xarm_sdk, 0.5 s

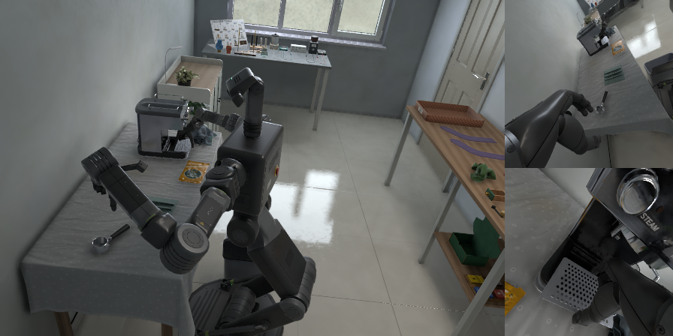R 552 -584 799, -1 -1 -100, 97 23 -1, 58, tips 15 -1 125, 15 99 126, 6 45 63, -10 43 56, -22 42 51. L 303 394 1148, 0 0 -100, -57 82 0, 45, tips 15 -17 124, 24 -76 125, 6 -77 126, -10 -40 66, -21 -39 60. Base. Camera -315 1174 1887, 21 -82 -53, -95 -30 10
right.set_servo_cartesian([552.4, -583.9, 799.0, -179.5, 0.3, 103.0])
right.set_gripper_position(517)
right.move_thumb(15.3, -1.4, 125.1)
right.move_index(14.9, 98.6, 125.9)
right.move_middle(6.3, 45.3, 62.6)
right.move_ring(-10.0, 42.7, 56.1)
right.move_little(-22.1, 41.6, 50.7)
left.set_servo_cartesian([303.4, 393.9, 1148.5, 179.9, 0.0, -145.1])
left.set_gripper_position(396)
left.move_thumb(15.2, -16.8, 124.2)
left.move_index(23.8, -76.4, 125.2)
left.move_middle(6.1, -76.6, 125.7)
left.move_ring(-9.7, -40.2, 65.9)
left.move_little(-21.4, -39.2, 59.7)
base.move(0.0, 0.0, 0.0)

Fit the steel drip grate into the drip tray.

right.set_servo_cartesian([552.3, -584.1, 799.5, -179.6, 0.3, 103.0])
right.set_gripper_position(590)
right.move_thumb(15.2, -9.6, 123.9)
right.move_index(15.2, 103.6, 124.6)
right.move_middle(6.3, 44.3, 64.6)
right.move_ring(-10.0, 41.7, 57.1)
right.move_little(-22.1, 40.6, 51.7)
left.set_servo_cartesian([303.5, 394.0, 1148.4, 180.0, 0.0, -145.1])
left.set_gripper_position(401)
left.move_thumb(15.0, -16.2, 124.1)
left.move_ring(-9.7, -40.2, 66.0)
left.move_little(-21.3, -39.2, 60.0)
base.move(-0.2, 0.1, 0.0)
